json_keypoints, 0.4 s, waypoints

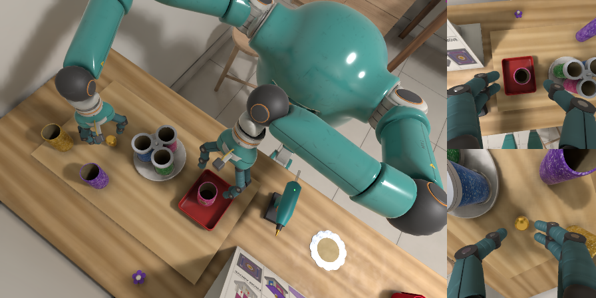R 556 -359 79, 1 1 -100, 87 -50 0, 45, tips 0 -33 145, 12 29 146, -12 29 147. L 498 -28 204, 41 -5 -91, -13 -99 0, 72, tips 0 46 145, 12 -44 146, -12 -44 146. Base. Camera 671 33 812, -36 -14 -92, -60 79 12
{"right": {"points": [555.2, -360.5, 199.3, 528.5, -343.1, 79.2, 584.5, -375.6, 79.5], "thumb": [0.0, -32.7, 145.2], "index": [11.5, 29.1, 146.4], "middle": [-11.5, 29.1, 146.5]}, "left": {"points": [449.4, -21.4, 313.1, 492.2, -73.5, 203.6, 504.2, 17.8, 203.6], "thumb": [0.0, 45.5, 145.4], "index": [11.5, -43.7, 146.1], "middle": [-11.5, -43.9, 146.5]}, "base": [0.0, 0.0, 0.000]}

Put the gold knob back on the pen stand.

{"right": {"points": [554.9, -358.4, 167.8, 530.8, -342.2, 47.7, 581.8, -371.9, 48.0], "thumb": [0.0, -27.6, 145.1], "index": [11.5, 26.0, 146.2], "middle": [-11.5, 25.1, 146.4]}, "left": {"points": [449.5, -21.7, 313.0, 492.1, -74.0, 203.5, 504.3, 17.8, 203.5], "thumb": [0.0, 45.8, 145.4], "index": [11.5, -44.0, 146.1], "middle": [-11.5, -44.2, 146.5]}, "base": [0.1, 0.0, 0.000]}
